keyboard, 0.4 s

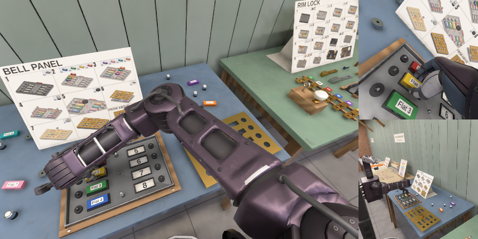R -280 535 232, 7 100 -6, -36 8 93, 19, tips 13 22 104, 20 54 105, 5 54 105, -8 36 47, -18 35 43. Base. Camera 562, 0 76 65, 100 0 0

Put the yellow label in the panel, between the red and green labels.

> d1 f3 s1 i3 j3 x15 thumb 0 -1 0
